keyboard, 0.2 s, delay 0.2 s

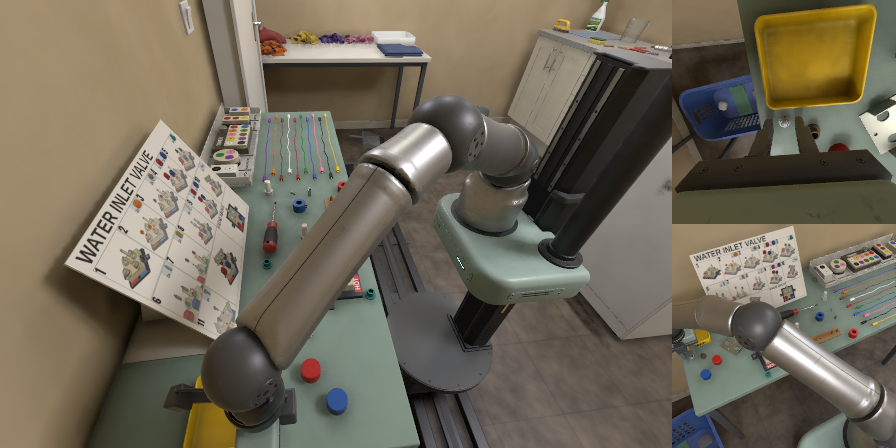R -84 536 133, 0 100 0, -12 0 99, 30. Base. Camera 1379, 2 67 74, 100 -3 0

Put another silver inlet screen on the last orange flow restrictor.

-
